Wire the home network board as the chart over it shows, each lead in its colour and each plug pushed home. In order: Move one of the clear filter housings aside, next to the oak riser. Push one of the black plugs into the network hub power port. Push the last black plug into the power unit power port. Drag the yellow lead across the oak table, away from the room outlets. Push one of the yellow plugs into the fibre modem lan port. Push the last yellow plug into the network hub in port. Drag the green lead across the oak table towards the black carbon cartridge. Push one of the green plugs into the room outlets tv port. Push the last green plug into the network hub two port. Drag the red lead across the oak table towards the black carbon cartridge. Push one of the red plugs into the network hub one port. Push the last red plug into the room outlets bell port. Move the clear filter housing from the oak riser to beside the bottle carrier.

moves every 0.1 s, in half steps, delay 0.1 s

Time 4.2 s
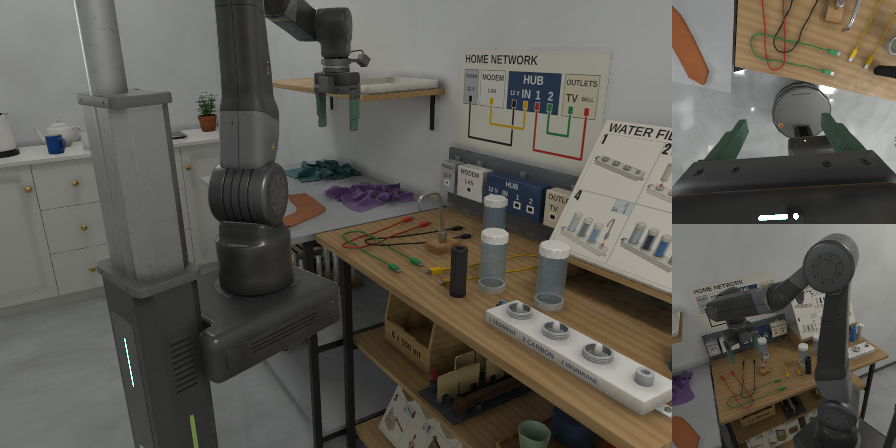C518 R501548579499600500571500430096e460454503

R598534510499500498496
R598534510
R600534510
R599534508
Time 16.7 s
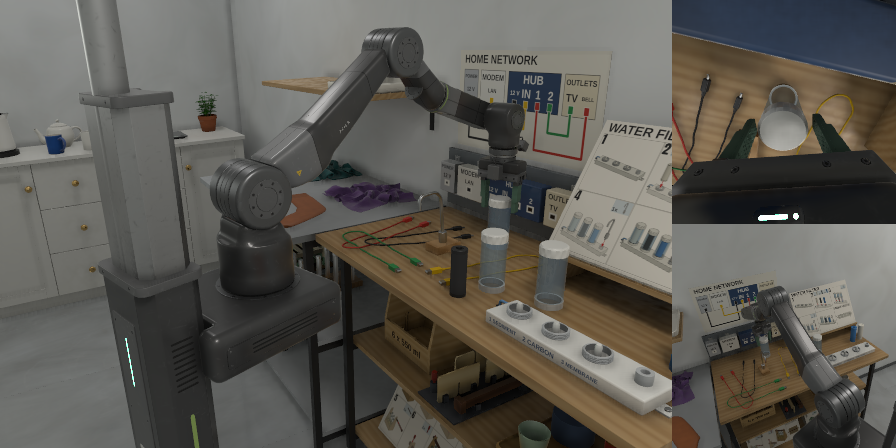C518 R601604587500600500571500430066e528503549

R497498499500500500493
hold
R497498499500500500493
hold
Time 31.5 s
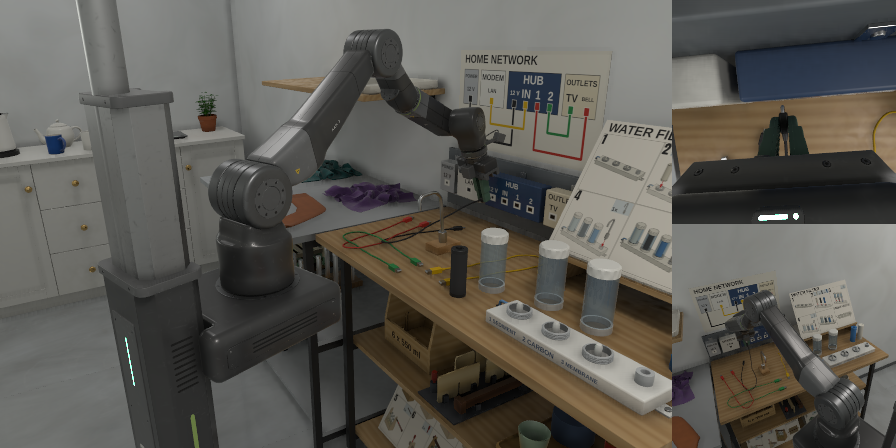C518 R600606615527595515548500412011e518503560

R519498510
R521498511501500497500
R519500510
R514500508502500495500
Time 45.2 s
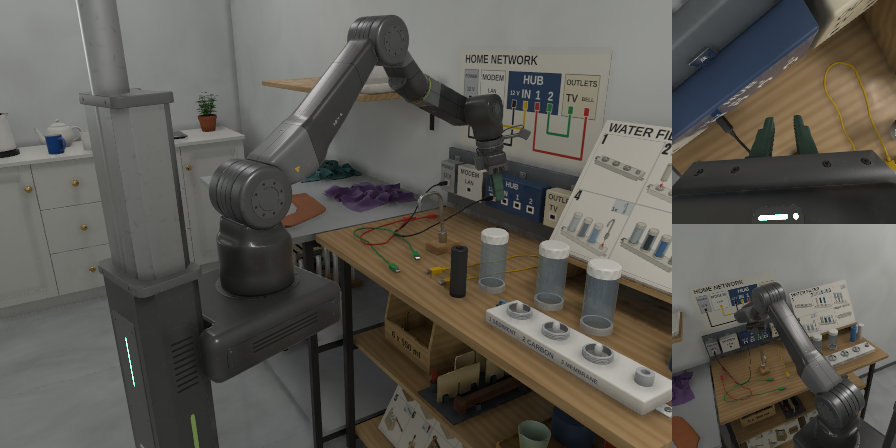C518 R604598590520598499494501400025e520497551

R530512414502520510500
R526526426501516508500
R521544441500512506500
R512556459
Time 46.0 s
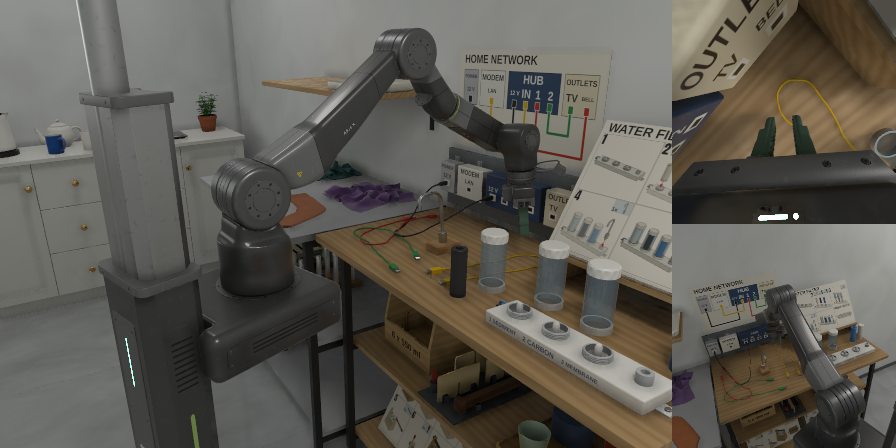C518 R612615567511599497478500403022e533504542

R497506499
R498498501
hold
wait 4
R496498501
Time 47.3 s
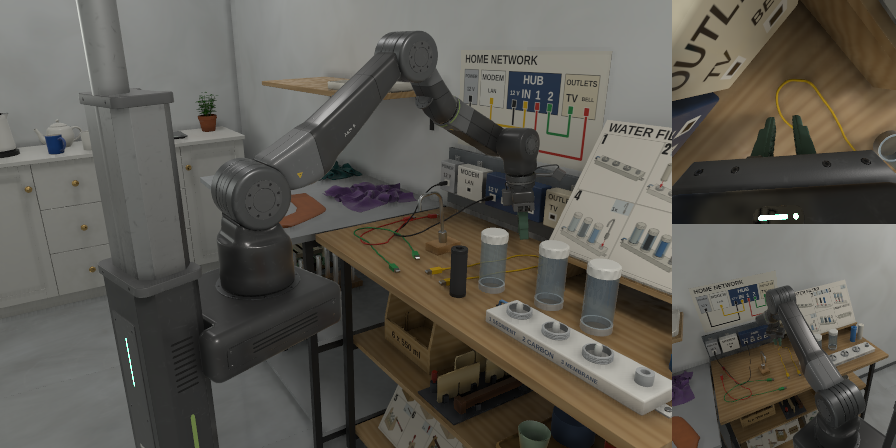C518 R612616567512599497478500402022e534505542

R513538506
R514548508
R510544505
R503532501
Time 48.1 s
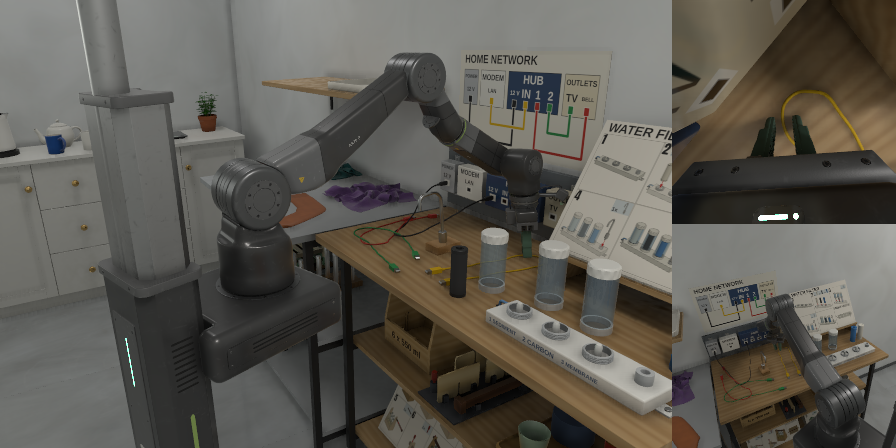C518 R616629569512599497478500403022e539516545

hold
R497496499500498500478
hold
hold
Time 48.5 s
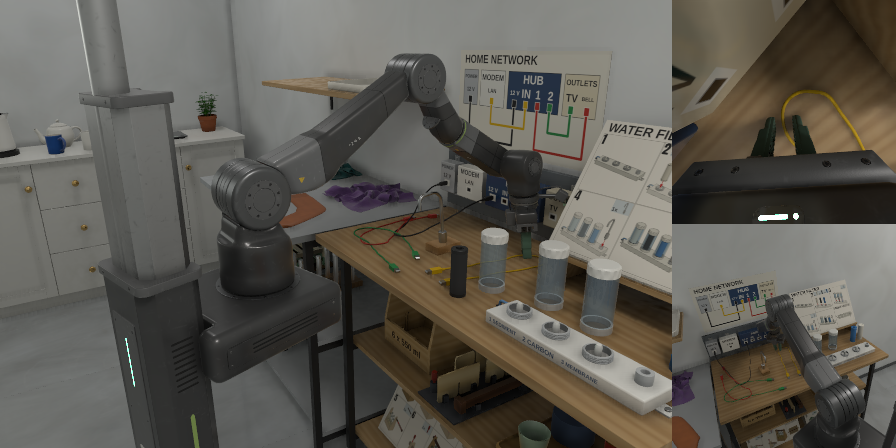C518 R616630569512599497478500402022e539516545

hold
hold
hold
hold
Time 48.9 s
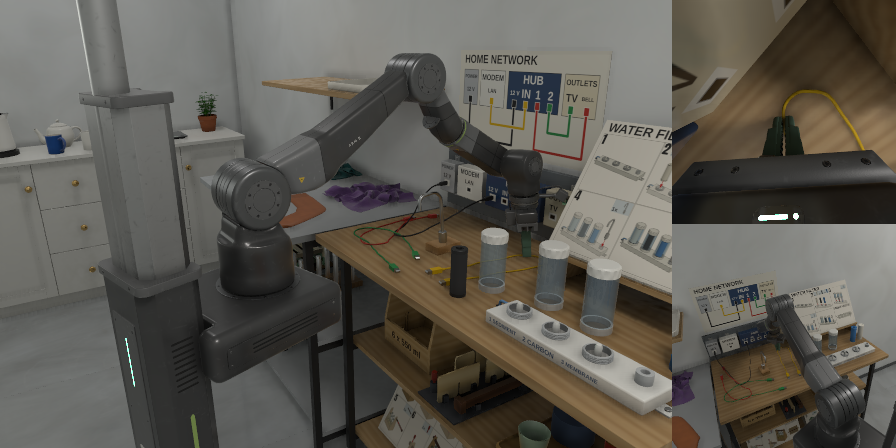C518 R616630569511599497479500402003e539516545

hold
R497494499
R497488499
R496476500
R491464499
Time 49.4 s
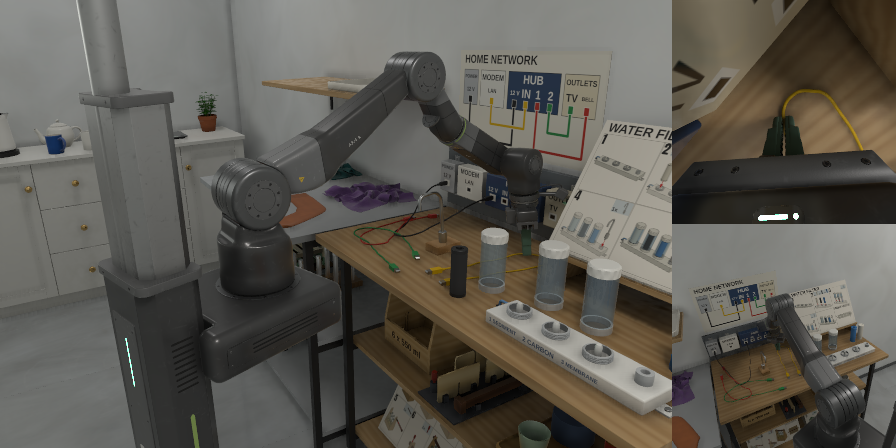C518 R615628569511599497479500402003e539515545

R489444498
R487424499
R485408499
R484398502
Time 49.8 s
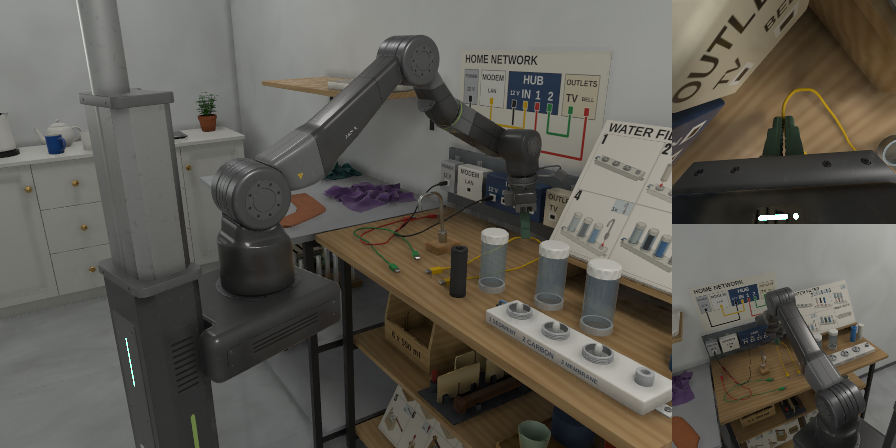C518 R613615569512599498479500402003e535507543

R484394502
R484392502
R484390502
R484388504
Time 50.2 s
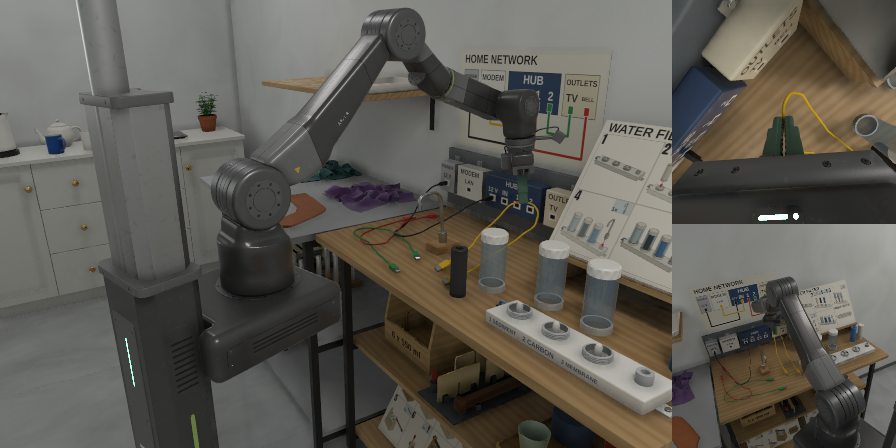C518 R610591569512599498479500402003e527494539

R486388503
R489390504
R489390506
R489390506
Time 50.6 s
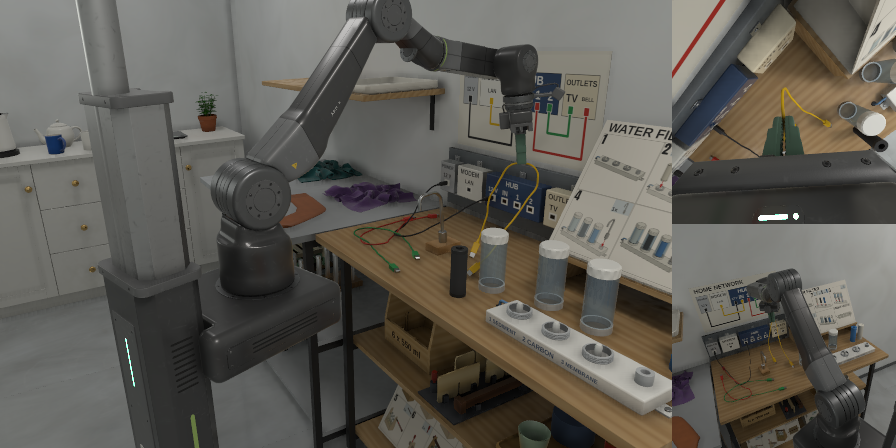C518 R608567570512599498479500402003e520485536

R491392505
R491398505
R493414505
R494430502
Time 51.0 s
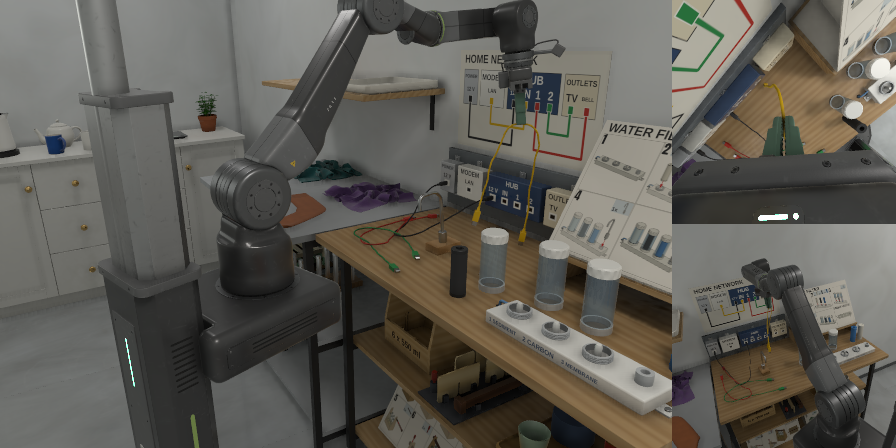C518 R606544572512599498479500402003e515481534

R494452502
R496470501
R498486501
R497496499
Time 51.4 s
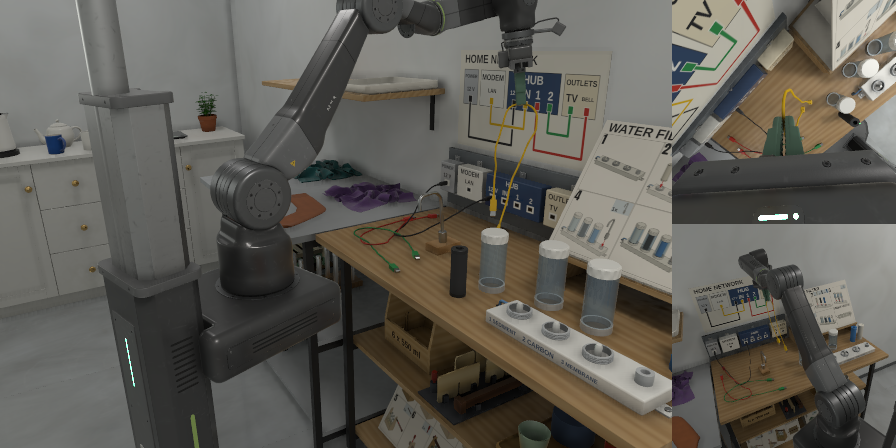C518 R606535572512599497479500402003e515481534

hold
hold
hold
hold
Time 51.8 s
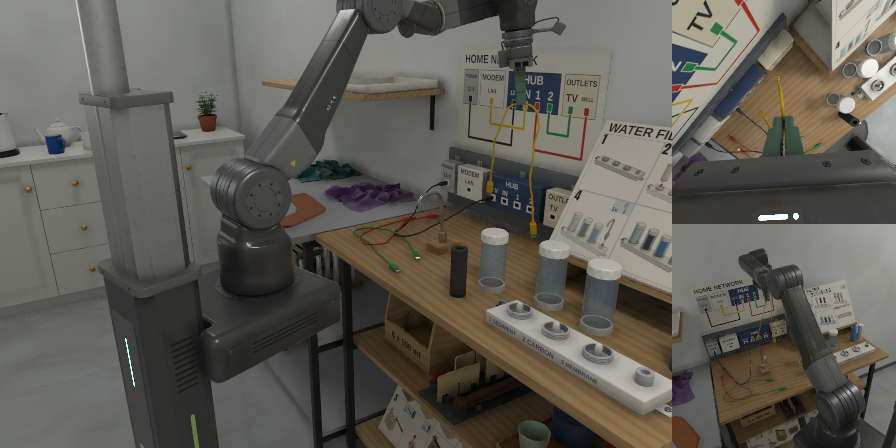C518 R605535572511599497479500402003e515481534

hold
hold
hold
hold
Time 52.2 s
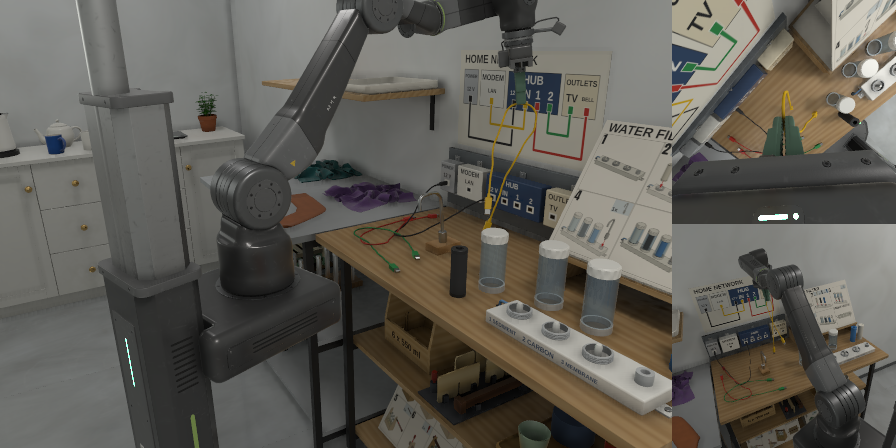C518 R605535572511599497479500402003e515481534

hold
hold
hold
hold
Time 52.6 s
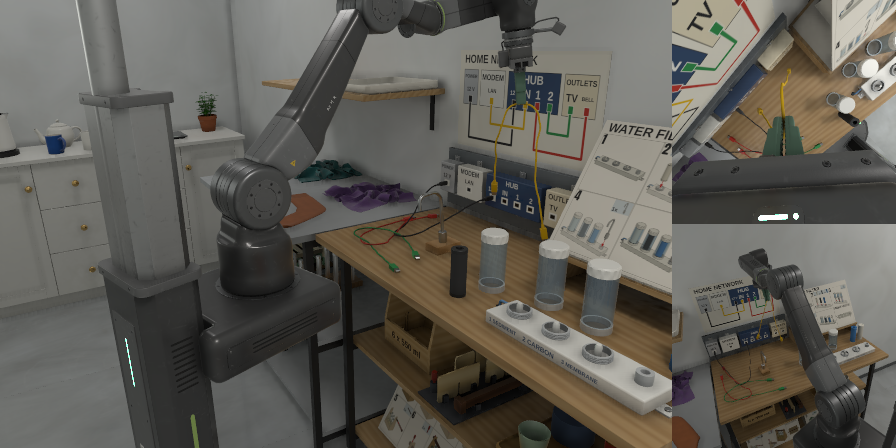C518 R606535572511599497479500402003e515481534

hold
hold
hold
hold
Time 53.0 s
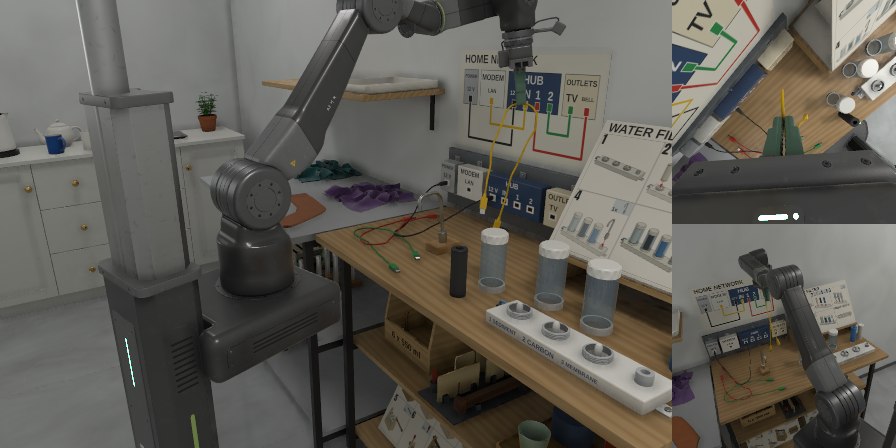C518 R605535572511599497479500402003e515481534

hold
hold
hold
hold
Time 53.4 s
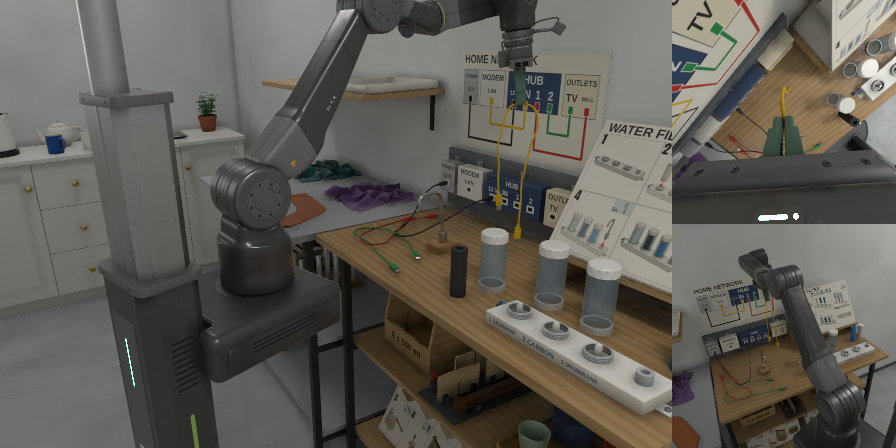C518 R606535572511599497479500402003e515481534

hold
hold
hold
hold
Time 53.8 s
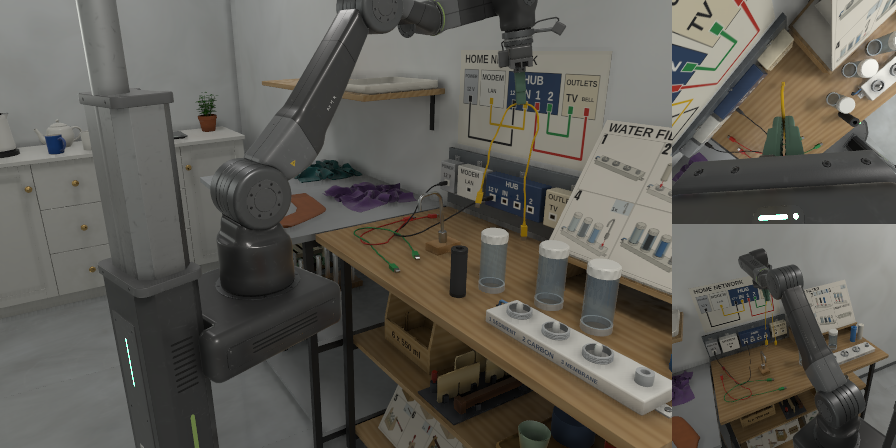C518 R606535572511599497479500402003e515481534

hold
hold
hold
hold
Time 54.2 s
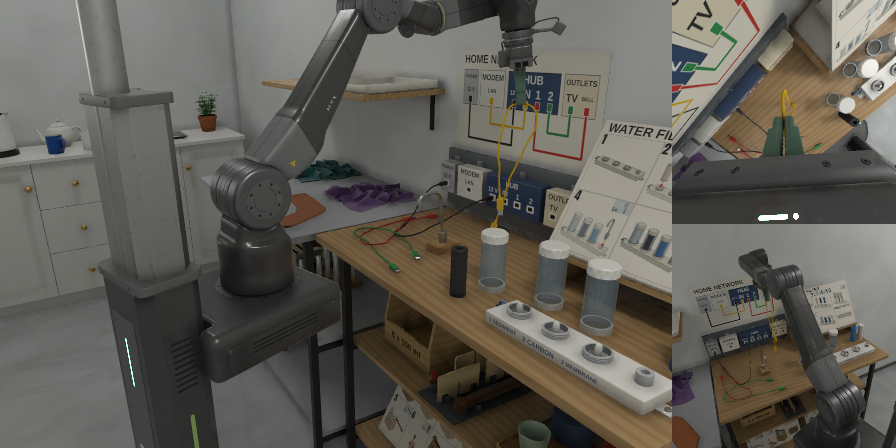C518 R605535572511599497479500402003e515481534

hold
hold
hold
hold
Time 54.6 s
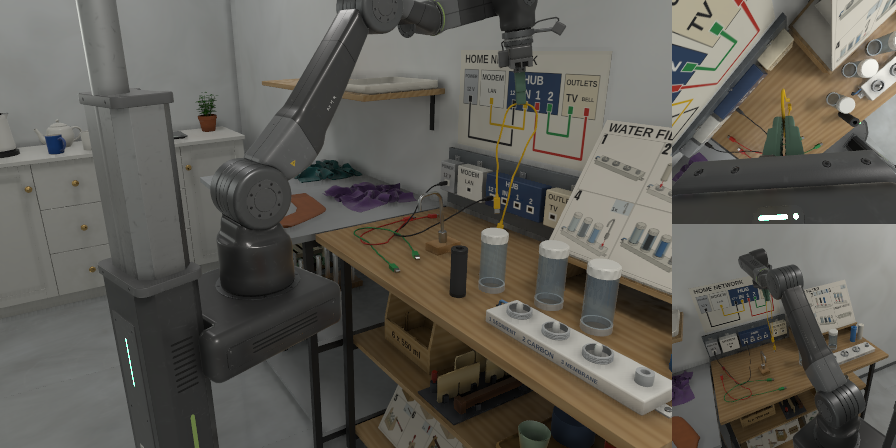C518 R606535572511599497479500402003e515481534

hold
hold
hold
hold
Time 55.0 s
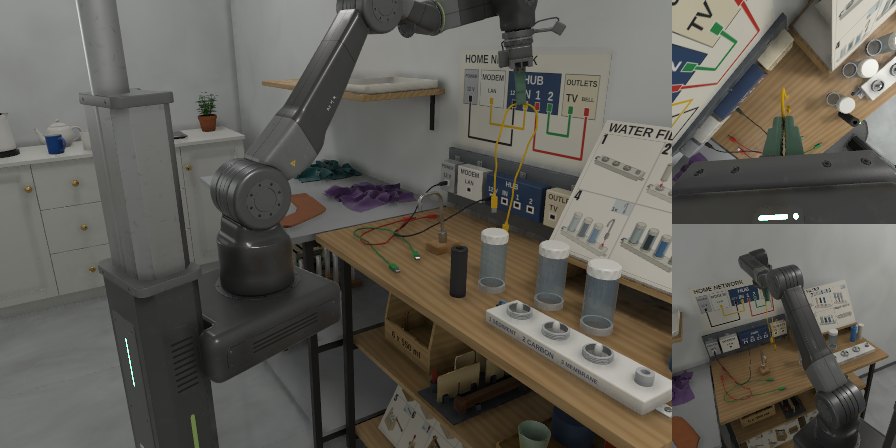C518 R606535572511599497479500402003e515481534

hold
hold
hold
hold
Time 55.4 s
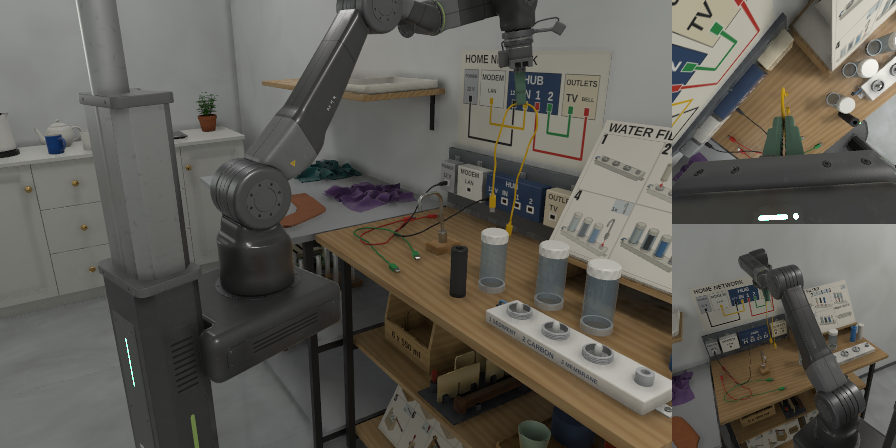C518 R606535572511599497479500402003e515481534

hold
hold
hold
hold
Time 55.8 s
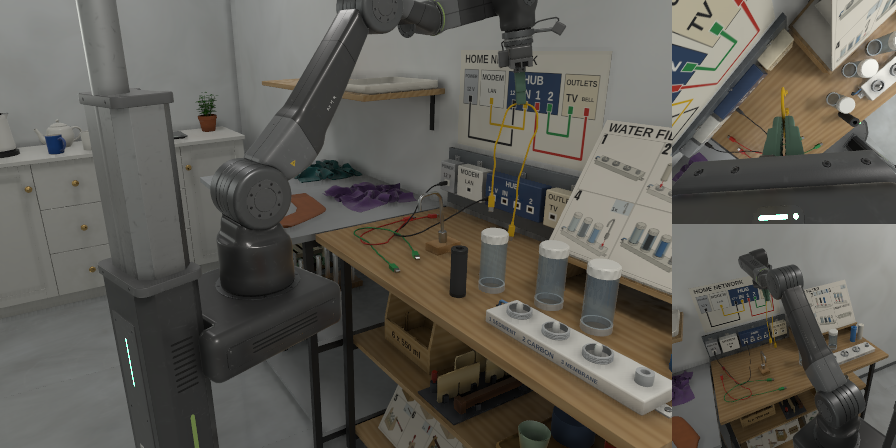C518 R606535572511599497479500402003e515481534

hold
hold
hold
hold
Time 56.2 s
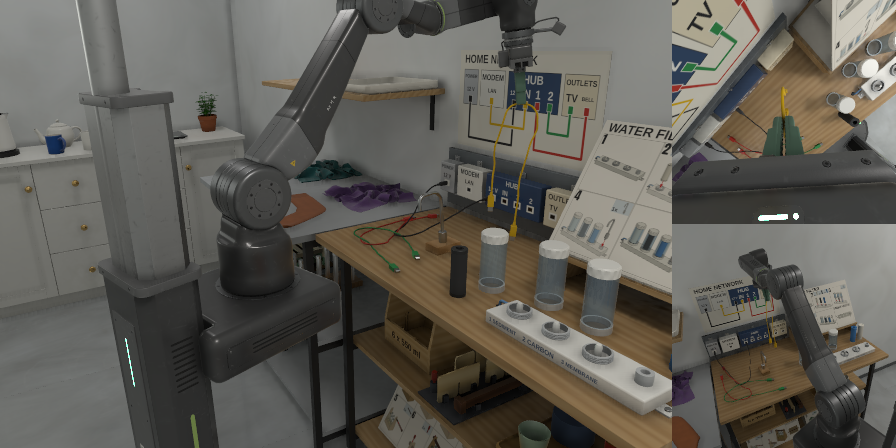C518 R606535572511599497479500402003e515481534

hold
hold
hold
hold
